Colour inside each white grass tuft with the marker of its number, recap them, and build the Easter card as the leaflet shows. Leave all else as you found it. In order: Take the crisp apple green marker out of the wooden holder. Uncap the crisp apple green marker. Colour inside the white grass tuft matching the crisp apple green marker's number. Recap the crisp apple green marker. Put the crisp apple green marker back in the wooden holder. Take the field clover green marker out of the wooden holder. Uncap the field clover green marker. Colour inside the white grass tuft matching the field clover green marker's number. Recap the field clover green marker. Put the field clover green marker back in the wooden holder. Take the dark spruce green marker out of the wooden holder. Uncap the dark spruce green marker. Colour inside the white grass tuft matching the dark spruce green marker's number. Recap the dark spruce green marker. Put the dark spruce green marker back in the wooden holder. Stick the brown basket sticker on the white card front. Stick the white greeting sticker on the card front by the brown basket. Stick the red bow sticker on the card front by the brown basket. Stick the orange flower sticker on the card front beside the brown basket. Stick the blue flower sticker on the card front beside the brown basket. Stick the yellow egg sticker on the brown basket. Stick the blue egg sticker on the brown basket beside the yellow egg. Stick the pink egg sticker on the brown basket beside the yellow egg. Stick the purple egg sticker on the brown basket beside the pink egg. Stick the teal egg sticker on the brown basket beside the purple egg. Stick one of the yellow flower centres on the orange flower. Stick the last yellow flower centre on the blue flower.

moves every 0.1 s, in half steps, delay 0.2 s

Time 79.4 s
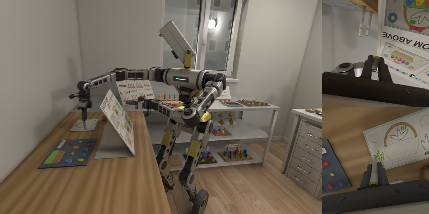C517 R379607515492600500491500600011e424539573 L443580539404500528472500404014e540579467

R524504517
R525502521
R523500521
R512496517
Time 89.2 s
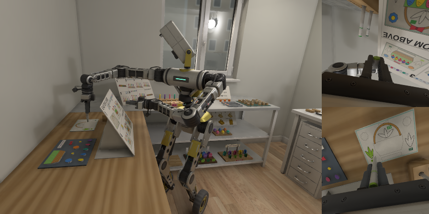C517 R381597523494600500491500600011e424535583 L443580539404500528472500404014e540579467

R481534492
R483530492
R487524494
R494520497500500498500
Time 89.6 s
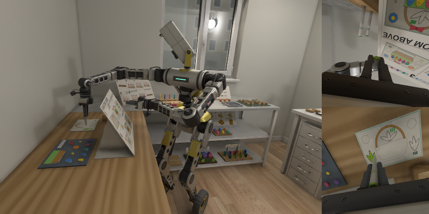C517 R378604522494600500491500600011e424538579 L443580539404500528472500404014e540579467

R500520500499500496500
R512512498
R522504499
R526504499
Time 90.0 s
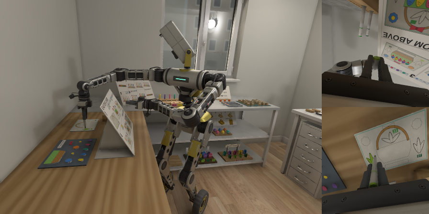C517 R378607521495600499491500600011e424539577 L443580539404500528472500404014e540579467

R524504499
R526502495
R527502492
R527500492
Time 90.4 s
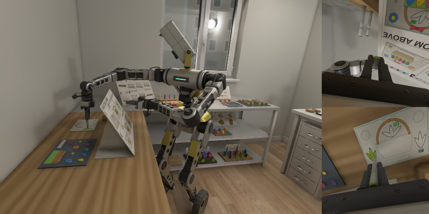C517 R383607520495600499491500600011e424539580 L443580539404500528472500404014e540579467

R521496493
R490490501
R463488507500500498500
R469500506e498496482
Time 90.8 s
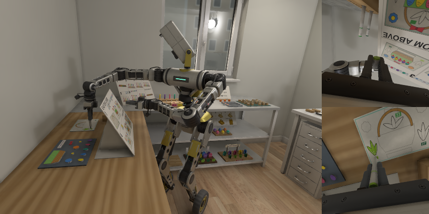C517 R386606519495600500491500600011e424538581 L443580539404500528472500404014e540579467

R490514503
R506512499
R514506498
R518504496
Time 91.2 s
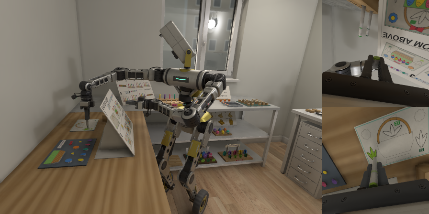C517 R382607520496600499491500600011e424538579 L443580539404500528472500404014e540579467

R519502493
R523500491
R521494493
R499476504
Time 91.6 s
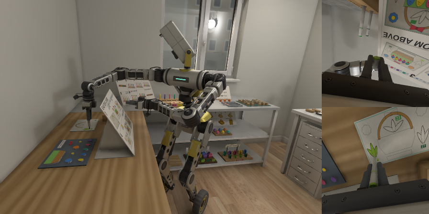C517 R386607519496600500491500600011e424538580 L443580539404500528472500404014e540579467

R476460517
R471454524
R479456525
R488472516
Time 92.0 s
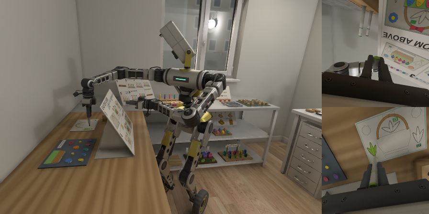C517 R383600521496600499491500600011e424536582 L443580539404500528472500404014e540579467

hold
R500500500
hold
R500496500
R502484500500494500500
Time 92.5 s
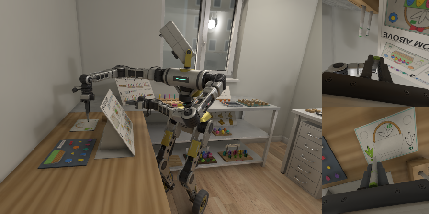C517 R382597523496600500491500600011e424535583 L443580539404500528472500404014e540579467

R506466497500488500500
R512442496500480502500
R516420496500472502500
R522406495499468504500
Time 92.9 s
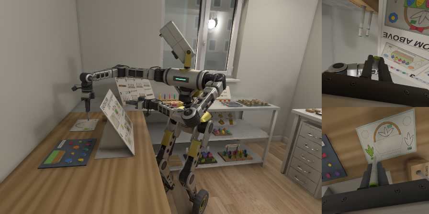C517 R383591523496600499485500599011e424532584 L443580539404500528472500404014e540579467

R529404494497466508500
R537404493496466513500
R543406490496466513500e509468525
R549410489494468515500
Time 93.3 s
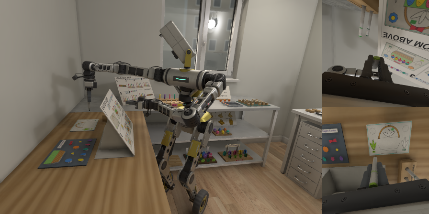C517 R388571522491600496461500592011e425527589 L443580539404500528472500404014e540579467

R555414491494470517500
R562418494494470519500
R566424495494470517500
R574432498494470515500
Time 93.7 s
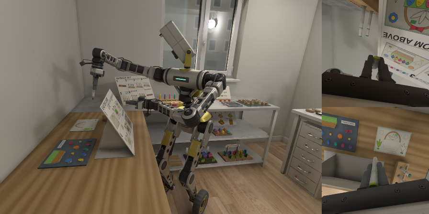C517 R399552520481597488441498580011e427521593 L443580539404500528472500404014e540579467

R581442501496470515500
R588458511499468510500
R591476520505468505500
R589498531510468499500
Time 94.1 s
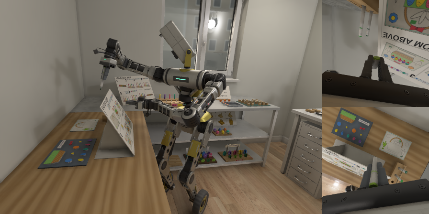C517 R416538520472594479424492565011e429518596 L443580539404500528472500404014e540579467

R584518537515470492500e505500522
R572536543518472485500
R561550546519476479500
R550558544521480477500
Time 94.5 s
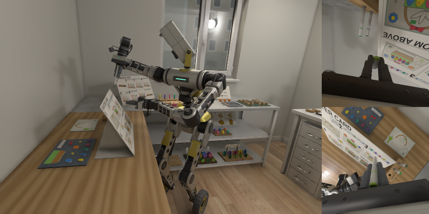C517 R435538527478596481411489545011e430518600 L443580539404500528472500404014e540579467

R540558541521482479500
R529556533516486484500
R519552522511492489500
R510538511505496493500
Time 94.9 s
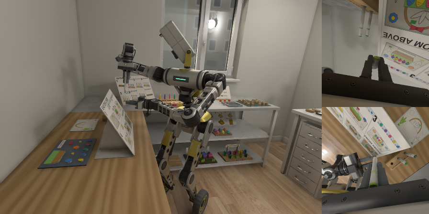C517 R445550536495600493405497530011e430524605 L443580539404500528472500404014e540579467

R503524504
hold
R500504500
hold
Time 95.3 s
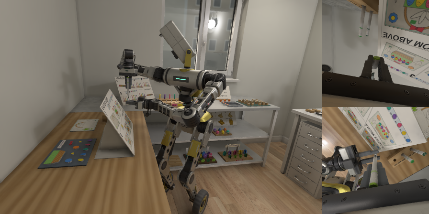C517 R447558538499600497404500527011e430526606 L443580539404500528472500404014e540579467

hold
R500508500
R500518502
R500520502
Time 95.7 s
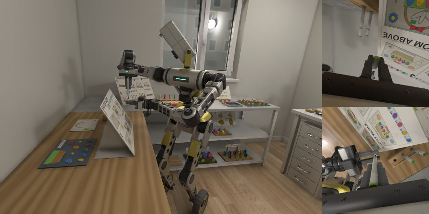C517 R447559538499600496404500527011e430526607 L443580539404500528472500404014e540579467

R500516502
R501512504
R503508506
R504506499
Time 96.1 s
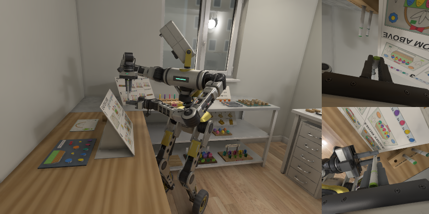C517 R447562539499600496404500527011e431528608 L443580539404500528472500404014e540579467

R503504494
R499502492
R493502495
R492504503
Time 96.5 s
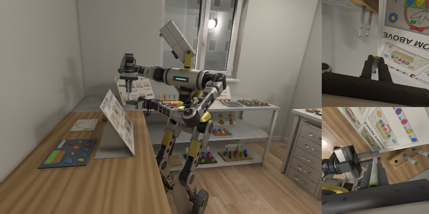C517 R447563538499600497404500527011e430528607 L443580539404500528472500404014e541579467

R497504508
R503504506
R506504501
R505502495
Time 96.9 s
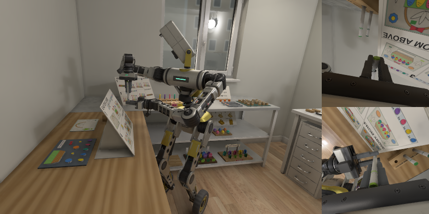C517 R447564539499600496404501527011e431529609 L443580539404500528472500404014e540579467

R501502492
R495502495
R492502501
R495502507
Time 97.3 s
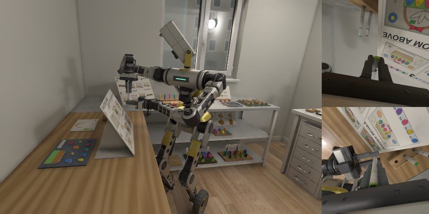C517 R447564538499600497404500527011e430528607 L443580539404500527473500404014e541579467

R501500508
R506500501
R508502497
R501502496
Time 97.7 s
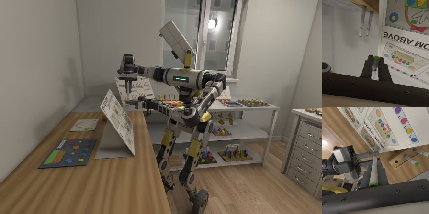C517 R447564539499600496404500527011e431529609 L443580539404500528472500404014e540579467

R498504498
R496508501
R498512500
R500514500
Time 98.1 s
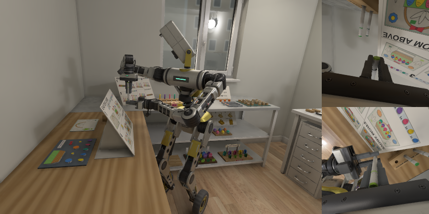C517 R447565538499600496404500527011e431529608 L443580539404500528472500404014e540579467

R500516500
hold
hold
R500500502
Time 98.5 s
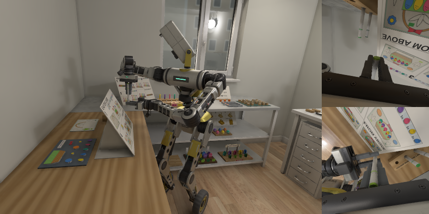C517 R447567538499600496404500527011e431529609 L443581539404501527473501404014e541579467

R500494502
R500494500
R500496500
hold
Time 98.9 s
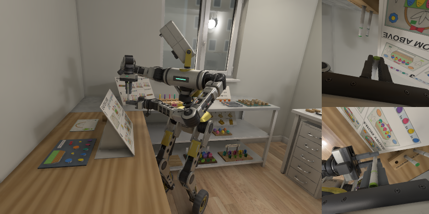C517 R447565539499600496404500527011e431529608 L443580539404500527473501404014e540579467

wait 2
L500504500498500500520
R500500498
hold
R500500500
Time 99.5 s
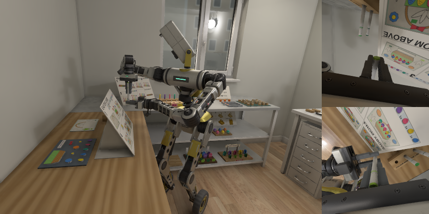C517 R447565539499600496404500527011e431529608 L443580539404500528472500404033e540579467

R500496502
R500490500e502490498
R500474500
R498456502500502500500
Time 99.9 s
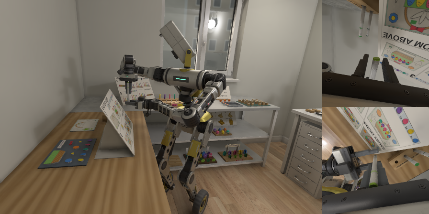C517 R447565539499600496404500527011e431528608 L443580539404500528472500404034e540579467

R491454507498506502500
R480466517497512504500
R467494529497520506500
R457524542495528509500
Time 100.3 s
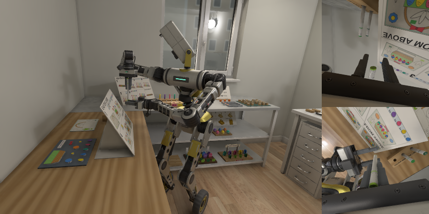C517 R445557539498600495405499530011e431527609 L443580539404500528472500404034e540579467

R454548552497532506500 L500500500
R457560558499534504500
R462564562498536502500
R468564563500536498500
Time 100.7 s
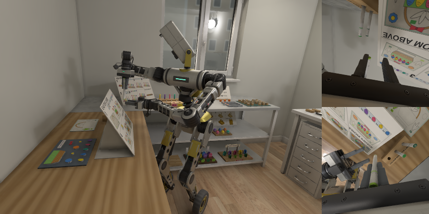C517 R437563549492600494413496550011e438535622 L443580539404500528472500404034e540579467

R476564560501534494500
R484562550503534494500e541528539
R491556540501530494500
R498550529501524494500
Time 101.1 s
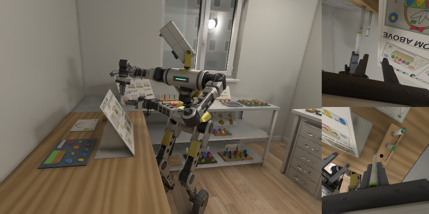C517 R430577562493600496429498571011e448542633 L443580539404500528472500404034e540579467

R500540518501516496500
R501528508500508498500
R500516502
R500506500
